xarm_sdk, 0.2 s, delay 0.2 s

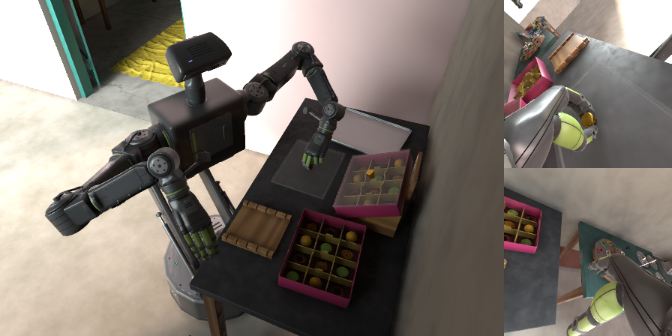R 423 -250 238, 0 0 -100, 100 0 0, 96, tips 15 -12 123, 21 106 124, 4 106 125, -13 107 122, -28 104 102. L 249 340 23, 0 -1 -100, -27 96 -1, 11, tips 16 -36 122, 24 -64 124, 6 -61 123, -10 -41 58, -22 -41 53. Base. Camera 985 -504 1053, -58 44 -69, 61 79 -2
right.set_servo_cartesian([422.9, -249.6, 238.1, -179.9, -0.1, 90.0])
right.set_gripper_position(850)
right.move_thumb(14.9, -12.0, 123.1)
right.move_index(21.1, 105.7, 124.2)
right.move_middle(3.9, 106.3, 125.3)
right.move_ring(-12.5, 106.7, 121.6)
right.move_little(-28.1, 104.4, 102.2)
left.set_servo_cartesian([248.7, 340.4, 23.4, -179.2, 0.0, -164.5])
left.set_gripper_position(101)
left.move_thumb(16.1, -36.2, 122.3)
left.move_index(23.8, -64.2, 124.3)
left.move_middle(6.1, -60.9, 122.9)
left.move_ring(-9.8, -40.9, 57.7)
left.move_little(-21.6, -40.6, 52.7)
base.move(0.0, 0.0, 0.0)

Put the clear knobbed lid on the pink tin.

right.set_servo_cartesian([423.0, -249.5, 238.0, -179.8, -0.1, 90.0])
left.set_servo_cartesian([248.4, 339.7, 36.7, -179.4, 0.1, -164.5])
left.set_gripper_position(0)
left.move_thumb(17.1, -52.2, 116.3)
left.move_index(22.2, -53.7, 121.3)
left.move_middle(6.1, -55.5, 121.4)
left.move_ring(-9.8, -42.0, 56.4)
left.move_little(-21.6, -41.8, 50.4)
base.move(0.0, -0.1, 0.0)
